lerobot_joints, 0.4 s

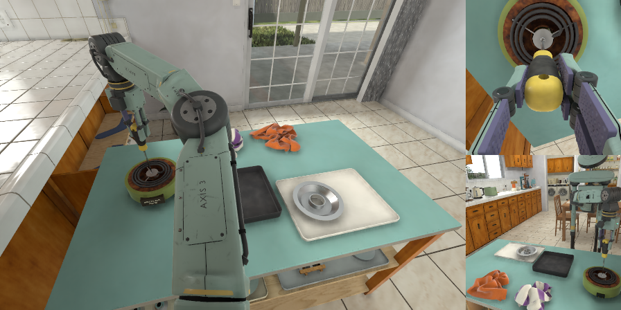R joints 24 110 -94 52 -72 99 66, 877 39 262, 0 0 -100, -61 -80 0, 31. Torso joints 608. Base. Head -22 40. Camera 235 -32 642, 71 -29 -64, -37 -93 0
{"j1.pos": 23.6, "j2.pos": 109.9, "j3.pos": -94.3, "j4.pos": 51.8, "j5.pos": -71.5, "j6.pos": 98.8, "j7.pos": 66.2, "grip.pos": 26, "t1.pos": 607.8, "forward.pos": 0.0, "left.pos": 0.0, "turn_left.pos": 0.0, "pan.pos": -21.9, "tilt.pos": 40.0}

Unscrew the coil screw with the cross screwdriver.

{"j1.pos": 22.9, "j2.pos": 111.5, "j3.pos": -98.3, "j4.pos": 51.5, "j5.pos": -68.1, "j6.pos": 97.4, "j7.pos": 119.3, "grip.pos": 0, "t1.pos": 607.8, "forward.pos": -0.2, "left.pos": -0.1, "turn_left.pos": 0.0, "pan.pos": -21.9, "tilt.pos": 40.0}
